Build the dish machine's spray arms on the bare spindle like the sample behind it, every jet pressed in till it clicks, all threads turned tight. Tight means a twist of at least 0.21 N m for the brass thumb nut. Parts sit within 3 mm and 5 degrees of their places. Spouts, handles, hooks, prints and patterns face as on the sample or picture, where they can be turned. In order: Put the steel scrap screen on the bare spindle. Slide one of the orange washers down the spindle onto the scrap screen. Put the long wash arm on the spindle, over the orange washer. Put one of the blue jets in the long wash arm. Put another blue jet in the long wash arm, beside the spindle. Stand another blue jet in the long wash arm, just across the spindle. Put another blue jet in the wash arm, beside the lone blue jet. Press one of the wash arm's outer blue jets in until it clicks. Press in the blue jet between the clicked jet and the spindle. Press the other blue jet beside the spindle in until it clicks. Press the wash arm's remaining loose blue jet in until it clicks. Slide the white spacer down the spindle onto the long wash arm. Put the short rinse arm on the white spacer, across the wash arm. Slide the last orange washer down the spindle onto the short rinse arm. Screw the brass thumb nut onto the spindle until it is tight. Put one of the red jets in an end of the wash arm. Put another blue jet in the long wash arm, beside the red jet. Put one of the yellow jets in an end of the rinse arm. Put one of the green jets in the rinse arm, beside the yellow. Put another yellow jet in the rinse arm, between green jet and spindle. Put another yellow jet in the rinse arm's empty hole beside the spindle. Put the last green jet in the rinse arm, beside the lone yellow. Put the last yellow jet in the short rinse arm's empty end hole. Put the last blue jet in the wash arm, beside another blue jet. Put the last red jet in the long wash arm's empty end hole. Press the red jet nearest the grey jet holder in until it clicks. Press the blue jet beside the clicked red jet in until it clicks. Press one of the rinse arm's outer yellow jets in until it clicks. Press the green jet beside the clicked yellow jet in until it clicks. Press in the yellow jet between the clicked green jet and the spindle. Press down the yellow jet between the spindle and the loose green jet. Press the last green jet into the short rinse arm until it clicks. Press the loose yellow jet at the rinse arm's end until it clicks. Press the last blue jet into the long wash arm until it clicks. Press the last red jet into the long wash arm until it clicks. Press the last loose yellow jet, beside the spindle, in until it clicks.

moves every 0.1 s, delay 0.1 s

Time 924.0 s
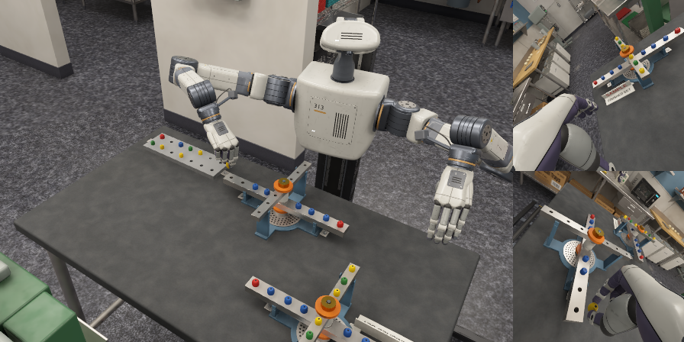C538 R485714534501600499563499422004t515532625i516558626m507545565r490542558l478541552e440683626 L613692451500600500541500591096t515512623i521394624m504394625r487393622l472396602e678692511

R526487446499492500500e516480440
R526488445499492500500
R526489445499492500500
R527491444499493500500
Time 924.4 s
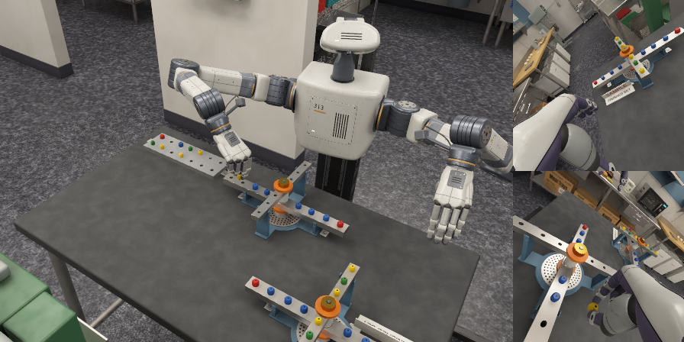C538 R494709513501600499571499429004t515532625i516558626m507545565r490542558l478541552e445675603 L612692451500600500541500591096t515512623i521394624m504394625r487393622l472396602e678692511

R527494445500493500500e532494441
R526499447500493500500e534497446
R521509458499494500500e528502457
R514516471499496500500
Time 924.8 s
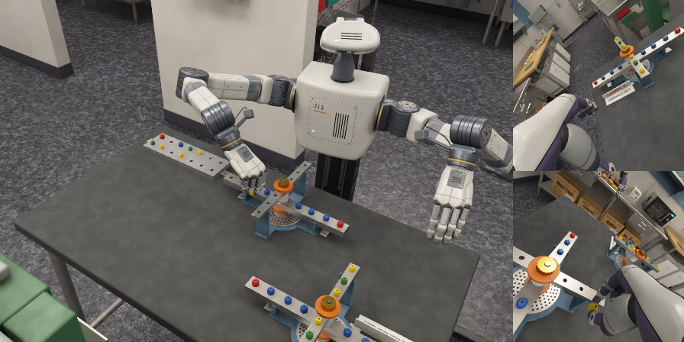C538 R504706492501600500577499436004t515532625i516558626m507545565r490542558l478541552e455673581 L613692451500600500541500591096t515512623i521394624m504394625r487393622l472396602e678692511

R506513486
hold
hold
hold
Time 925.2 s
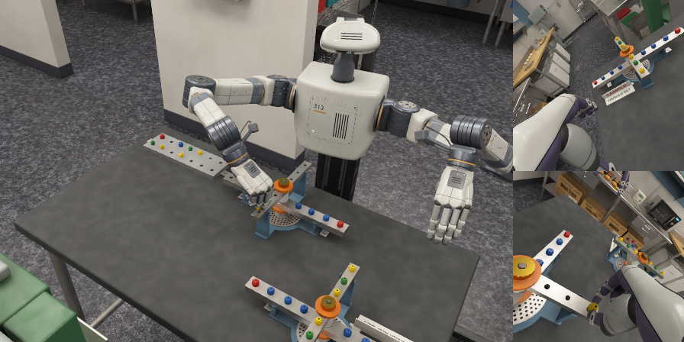C538 R507711484501600499579498439004t515533625i516558626m507545565r490542558l478541552e460675573 L612692451500600500541500591096t515512623i521394624m504394625r487393622l472396602e678692511

hold
R500500499
R500501499t502508498r500501499
R501501499
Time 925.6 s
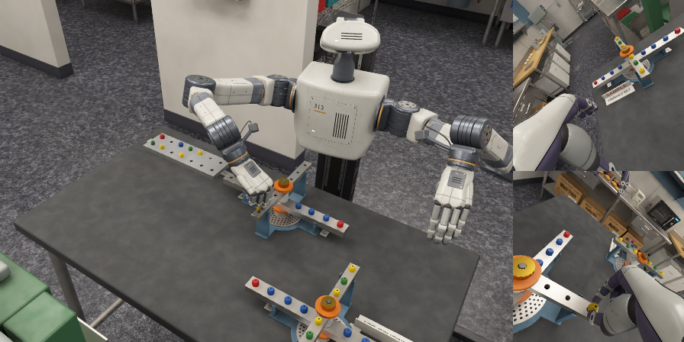C538 R507711484501600499579498439004t515533625i516558626m507545565r490542558l478541552e460675573 L613692451500600500541500591096t515512623i521394624m504394625r487393622l472396602e678692511

R501503499
R500506499
R500509500
R500507500
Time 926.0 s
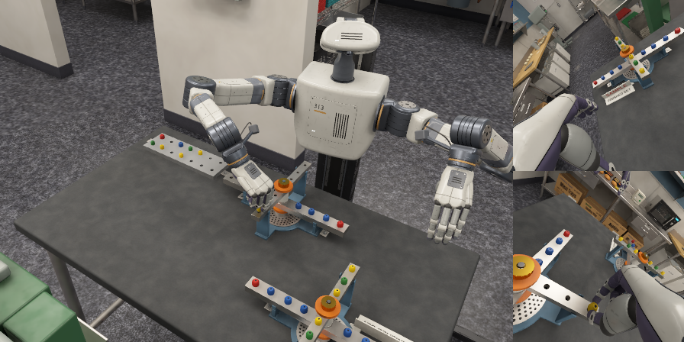C538 R507712484501600499579498439004t515532625i516558626m507545565r490542557l478541552e460675573 L613692451500600500541500591096t515512623i521394624m504394625r487393622l472396602e678692511

hold
hold
hold
Rt501504499i500496499
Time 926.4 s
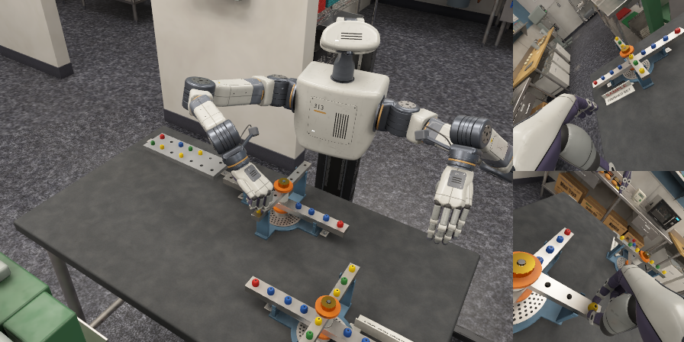C538 R507714484501600499579498439004t515532625i516558626m507545565r490542557l478541552e460676573 L613692451500600500541500591096t515512623i521394624m504394625r487393622l472396602e678692511

R500499500t501500500i500500501
R500497500t500498500i500502500
R500495501t500496500i500504499
R498486503t500491500i500510499m500500502r500500502l500500502
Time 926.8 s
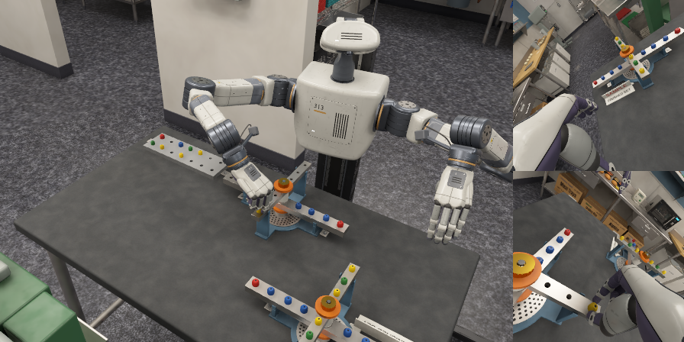C538 R507713484501600499579498439006t515531625i516559626m507545565r490542557l478541552e460676573 L613692451500600500541500591096t515512623i521394624m504394625r487393622l472396602e678692511

R495479509500501500500t500493500i499509500m500498504l501498503
R485480524500504500500t500497500i499506500m500499503r500498506l501498503e485488525
R475488541500507500500m500498505l500499503
R467497552500509500500r500500504
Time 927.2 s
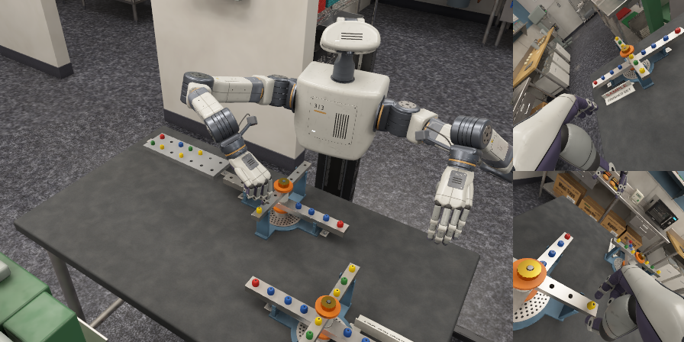C538 R504707489501600499577499437016t515524625i515568626m507544568r490541561l479539555e458673576 L613692451500600500541500591096t515512623i521394624m504394625r487393622l472396602e678692511

R465503555500509500500m500499504r500500502l500500502
R465507555500509500500r500500502e471508561
R467509554501508500500m500501502l500500502e476509562
R467510554501508500500r500500502l500500502
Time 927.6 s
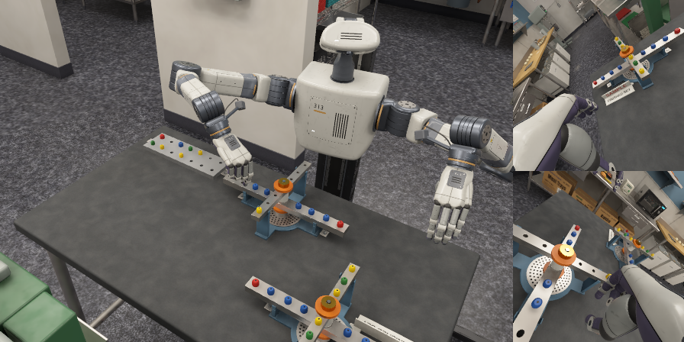C538 R492708510501600498569498428015t515525625i515569625m507542573r490541565l478539557e446675599 L612692451500600500541500591096t515512623i521394624m504394625r487393622l472396602e678692511

R467511555501509500500
R466512554500509500500l501500501
R466513554500509500500
R467514553501508500500r500499500
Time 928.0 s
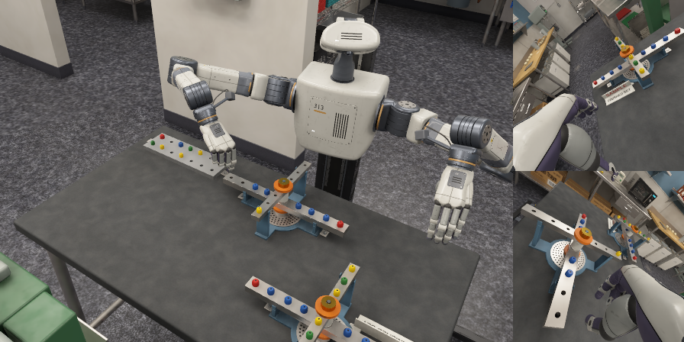C538 R480712531501600498561498421016t515525625i515569625m507543574r490541566l479539559e440681623 L613692451500600500541500591096t515512623i521394624m504394625r487393622l472396602e678692511

R467514554501509500500
R467514553501509500500
R467515553500509500500
R467516553500508500500
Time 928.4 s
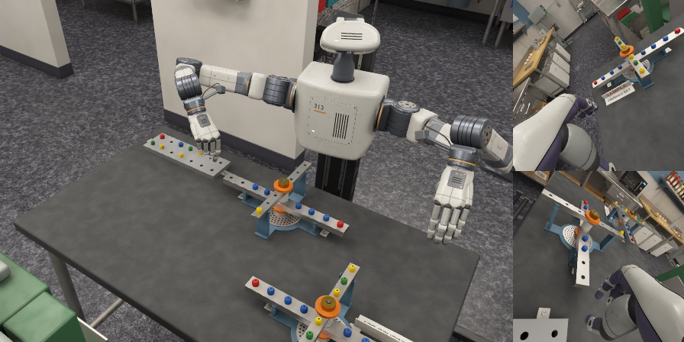C538 R468717552501600498551498414016t515525625i515569625m507543574r490540566l479539559e442692646 L613692451500600500541500591096t515512623i521394624m504394625r487393622l472396602e678692511

R467517553501508500500
R467518553501509500500e525534548
R467519552501509500500
R468520551500508500500
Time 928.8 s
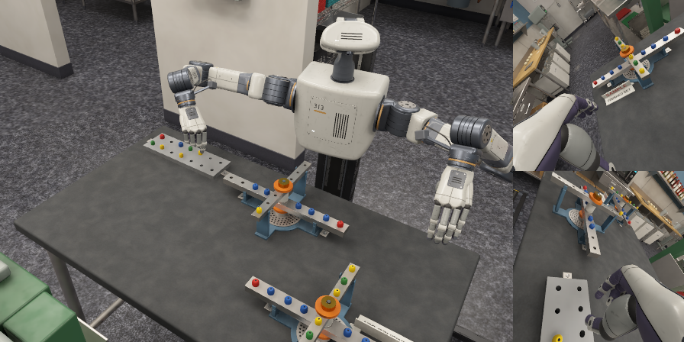C538 R456724572500600498541498409016t515525625i515569625m507543574r490540566l479539559e450704667 L613692451500600500541500591096t515512623i521394624m504394625r487393622l472396602e678692511

R470522548501508501500
R477525537501506501500
R487525522e518514517
R494517508500501500500
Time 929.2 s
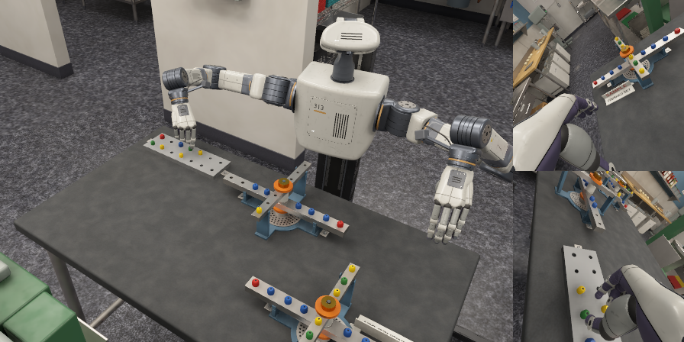C538 R447732589500600498532498405016t515525625i515569625m507543574r490540566l479539559e462715681 L613692451500600500541500591096t515512623i521394624m504394625r487393622l472396602e678692511

R498508502
hold
hold
hold
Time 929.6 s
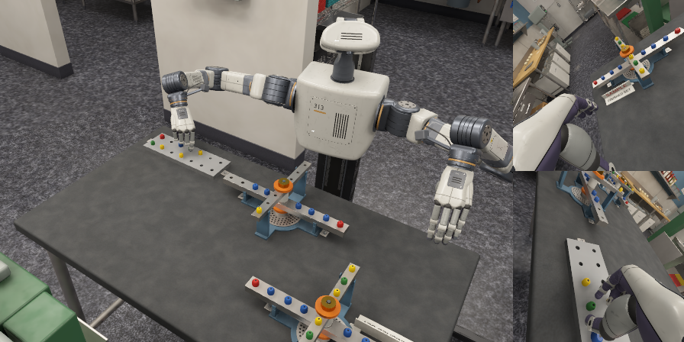C538 R446736590500600498531498405016t515525625i515569625m507543574r490540566l479539559e464717683 L613692451500600500541500591096t515512623i521394624m504394625r487393622l472396602e678692511

R501504499t500506500i500495500
R502508498
R502508499t500506500i500495500
Rt499505500i500495500
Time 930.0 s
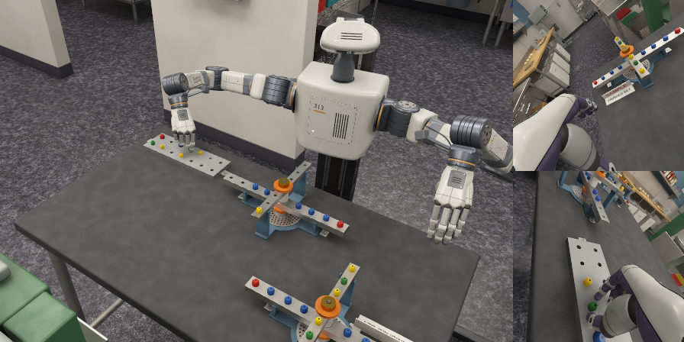C538 R446737590500600498532498405009t515530625i515565626m507543574r490540566l479539559e465717683 L613692451500600500541500591096t515512623i521394624m504394625r487393622l472396602e678692511

Rt500505500i500495500
Rt500506500i500495500
Rt501507499i501494500
R500503499500501499500t500504499i500497500
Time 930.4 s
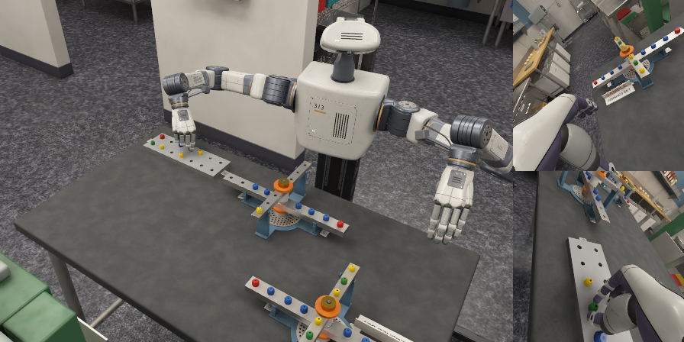C538 R447737590500600498532498405004t515532625i515560626m507543574r490540566l479539559e465717683 L613692451500600500541500591096t515512623i521394624m504394625r487393622l472396602e678692511

Rt501507498i501494498r500500499
Rt502512496i502490496m500500497r500500497l500500498
Rt502516495i502487495
R500502500t502513496i502490496m500500497r500500497l501500497
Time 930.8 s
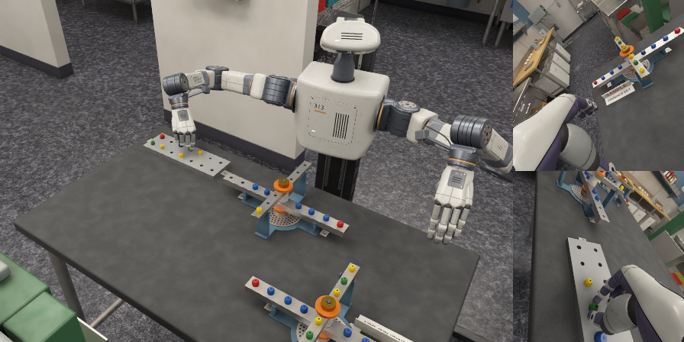C538 R447737590500600498531498405002t515533625i516558625m507543572r490540564l479540558e465717683 L613692451500600500541500591096t515512623i521394624m504394625r487393622l472396602e678692511

R500500500t501512497m500500497r500500497
R500499500t502510497i502491497m500500497r500500497l501501498
R500498500i501492497m500500497r500500497l500500498
R500492500t502509497m500500497r500500497l500500498
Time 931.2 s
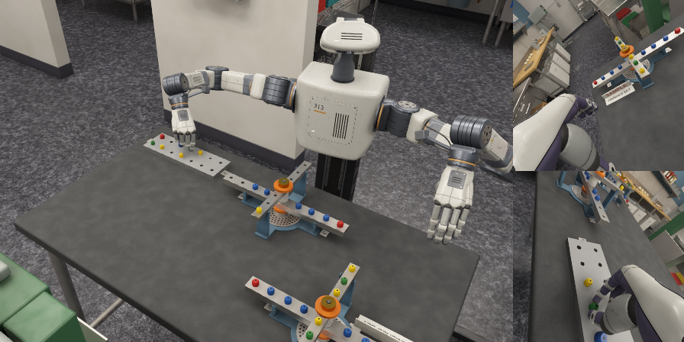C538 R447737590501600498531498405002t515534625i516559625m507543569r490540561l479540555e465717683 L613692451500600500541500591096t515512623i521394624m504394625r487393622l472396602e678692511

R500482500i500492498m500500497l500500498
R504475494500498500500t501508498i501492498m500500497r500501498l500501498
R512474484500497500500m500501498
R521477471500495500500t501507498m500501498l500501499
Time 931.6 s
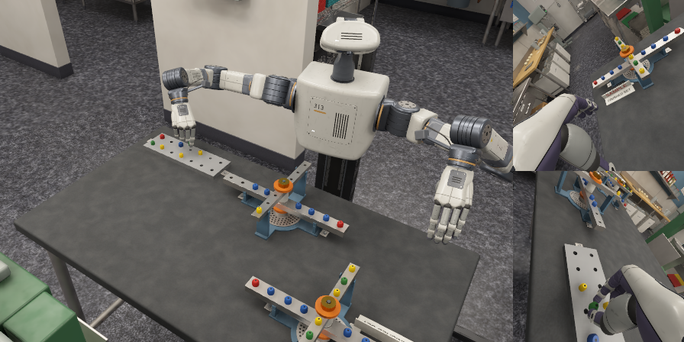C538 R447731589500600498532498405002t515534624i516560626m507544565r491540558l479540553e463715682 L613692451500600500541500591096t515512623i521394624m504394625r487393622l472396602e678692511

R530478460500493500500r499501499l500501499
R534480454500491500500
R536481451500491500500
R537483451500491500500r500502500
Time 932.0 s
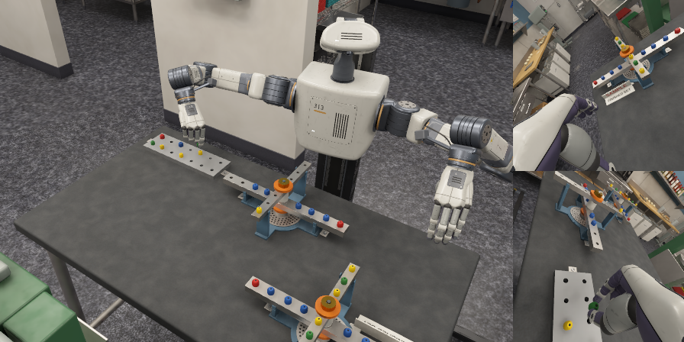C538 R458722574500600498541498409003t515534624i516560626m507545564r490541557l478542552e453707672 L613692451500600500541500591096t515512623i521394624m504394625r487393622l472396602e678692511

R537484451500491500500
R537484451500491500500
R537485450500491500500e485466445
R537486450499491500500
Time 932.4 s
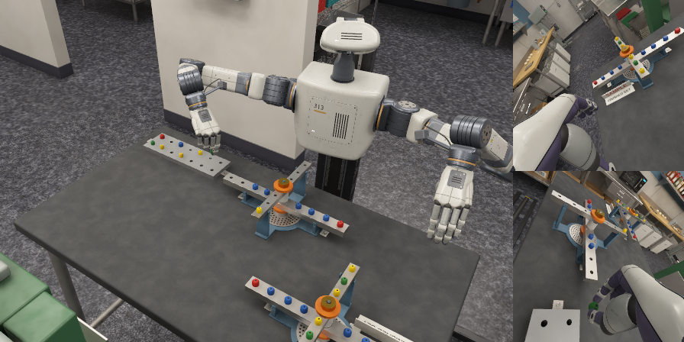C538 R471716555500600499551499414002t515534624i516560626m507545564r490543557l478542552e443696653 L613692451500600500541500591096t515512623i521394624m504394625r487393622l472396602e678692511

R537486450499491500500m500500501
R537487450499491499500
R537488450500491499500
R537488450499491500500e509475438
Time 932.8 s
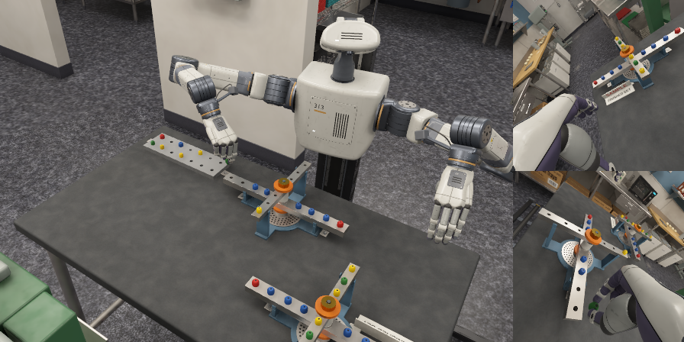C538 R485711535501600499561499421002t515534624i516560626m507545564r490543557l478542552e440683631 L613692451500600500541500591096t515512623i521394624m504394625r487393622l472396602e678692511

R537489450499491500500e514477438
R538490449499491500500e518480439
R538492449500491500500e522484439
R537495450500491500500e525488441
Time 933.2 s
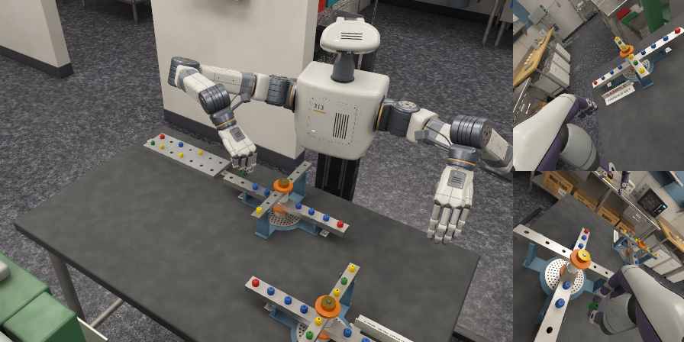C538 R498707516501600499570499429002t515534624i516560626m507545564r490543557l478542552e444675607 L613692451500600500541500591096t515512623i521394624m504394625r487393622l472396602e678692511

R537497450499490500500e528493443
R533503456499491500500e527499450
R526512466499494500500e521504463
R514515479499497500500
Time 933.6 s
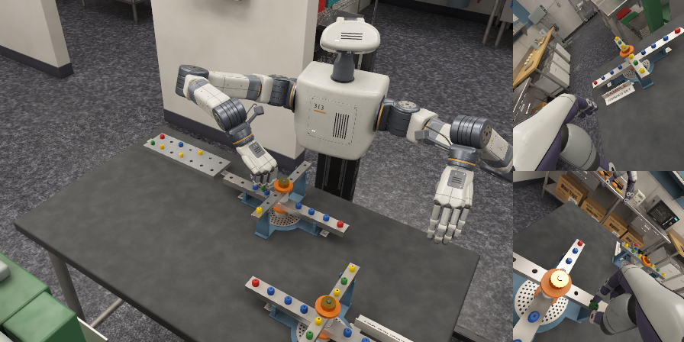C538 R511707497501600499578499438002t515534624i516560626m507545564r490543557l478542552e453671585 L613692451500600500541500591096t515512623i521394624m504394625r487393622l472396602e678692511

R506510491
hold
hold
hold
